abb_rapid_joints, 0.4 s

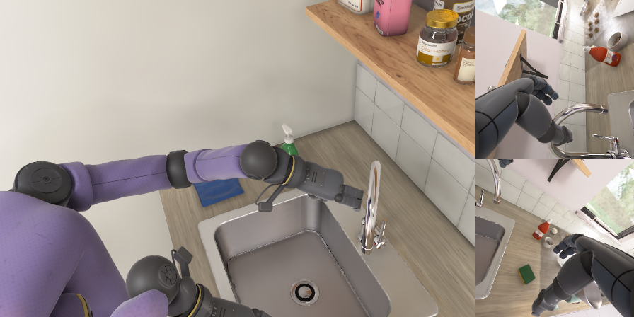R joints 107 2 -94 92 -111 86 -88, 462 67 386, 0 0 -100, 100 0 0, 83, tips 17 -11 104, 26 92 107, 7 92 107. L joints 53 44 -30 98 28 -75 -1, 608 377 380, 37 42 -83, -91 34 -24, 57, tips 17 -4 106, 26 -77 107, 7 -77 107. Torso joints 539. Camera 602 -216 1048, -23 71 -67, 97 19 -14
T_ROB_R: MoveAbsJ [107.2,2.4,-94.5,92.5,-111.0,85.9,-88.3], vmax, fine, tool0;
T_ROB_R: g_MoveTo 82.6;
T_ROB_R: Set_thumb [16.7,-10.8,104.2];
T_ROB_R: Set_index [26.3,91.7,106.6];
T_ROB_R: Set_middle [7.2,91.7,106.6];
T_ROB_L: MoveAbsJ [53.4,43.8,-29.6,98.1,28.3,-74.5,-1.1], vmax, fine, tool0;
T_ROB_L: g_MoveTo 57.4;
T_ROB_L: Set_thumb [16.8,-4.0,106.0];
T_ROB_L: Set_index [26.3,-77.0,106.8];
T_ROB_L: Set_middle [7.2,-77.0,106.8];
Set_torso [538.6];

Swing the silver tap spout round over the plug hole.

T_ROB_R: MoveAbsJ [107.3,2.3,-94.5,92.5,-111.0,85.9,-88.3], vmax, fine, tool0;
T_ROB_L: MoveAbsJ [58.4,38.6,-32.4,85.7,25.7,-67.0,-6.7], vmax, fine, tool0;
T_ROB_L: Set_thumb [16.9,-3.7,106.2];
T_ROB_L: Set_index [26.3,-76.5,106.8];
T_ROB_L: Set_middle [7.2,-76.5,106.8];
